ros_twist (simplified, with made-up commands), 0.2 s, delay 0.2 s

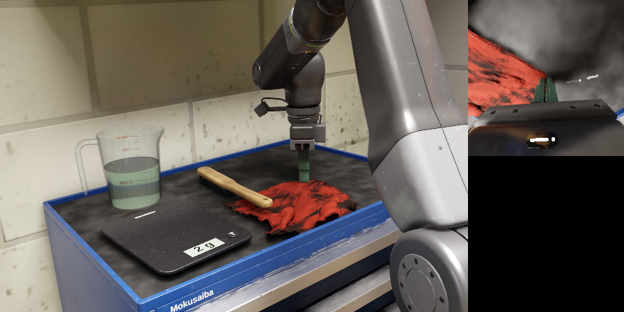R 567 -153 14, 0 0 -100, 79 -61 0, 2. Camera -206 386 343, 86 -42 -28, -45 -89 -6

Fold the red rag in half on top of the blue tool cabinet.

twist: {linear: {x: -0.006, y: 0.000, z: 0.000}, angular: {x: 0.00, y: 0.00, z: 0.00}}
gripper: {position: 0.000}
